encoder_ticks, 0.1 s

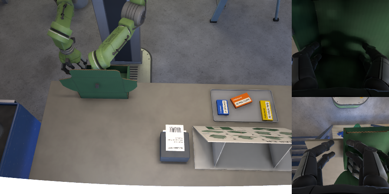R joints -9 -29 69 70 52 -136 -30, 437 -138 905, 4 2 -100, 0 100 2, 30, tips 18 -23 147, 18 23 146, -18 23 146, -18 -23 146. L joints -24 12 23 68 150 120 75, 511 -43 850, 1 -21 -98, -1 98 -21, 111, tips 18 64 146, 18 -62 147, -18 -62 147, -18 64 146. Torso joints 758. Base. Camera 1077 210 1898, -45 -1 -89, -2 100 0
1945,1713,2828,2846,2641,497,1711,30,18,-23,147,18,23,146,-18,23,146,-18,-23,146,1781,2187,2310,2817,3758,3414,2904,111,18,64,146,18,-62,147,-18,-62,147,-18,64,146,758,0,0,2048

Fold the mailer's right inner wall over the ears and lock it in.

1944,1726,2796,2847,2617,530,1688,31,18,-23,147,18,24,146,-18,23,146,-18,-23,146,1792,2185,2297,2818,3795,3388,2908,110,18,63,147,18,-62,147,-18,-63,147,-18,62,147,757,0,0,2048
